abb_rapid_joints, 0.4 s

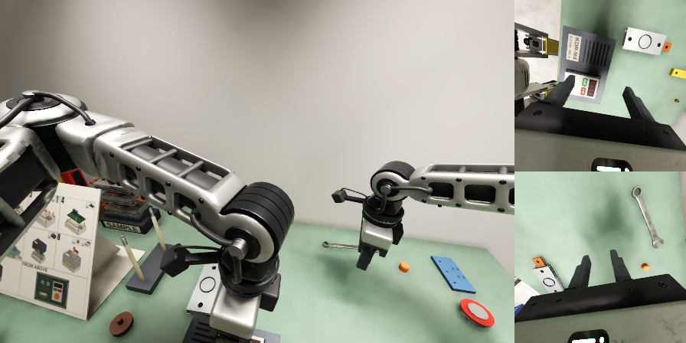R joints 103 34 -117 93 -80 70 -19, 476 -166 121, 0 0 -100, 96 -30 0, 36. L joints 103 24 -100 130 -82 88 13, 275 80 179, 0 16 -99, 100 -1 0, 88. Torso joints 426. Base. Camera 129 17 525, 85 17 -50, 19 -98 0
T_ROB_R: MoveAbsJ [102.7,34.2,-117.5,92.7,-79.6,69.5,-18.7], vmax, fine, tool0;
T_ROB_R: g_MoveTo 36.1;
T_ROB_L: MoveAbsJ [103.0,23.8,-100.3,129.7,-81.9,87.8,13.1], vmax, fine, tool0;
T_ROB_L: g_MoveTo 87.6;
Set_torso [426.3];
Set_base [0.0,0.0,0.0];

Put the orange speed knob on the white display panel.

T_ROB_R: MoveAbsJ [97.6,38.7,-117.9,77.9,-78.7,69.1,-26.9], vmax, fine, tool0;
T_ROB_L: MoveAbsJ [99.7,38.3,-102.1,120.0,-87.2,85.6,-10.5], vmax, fine, tool0;
Set_base [-0.1,0.0,0.0];
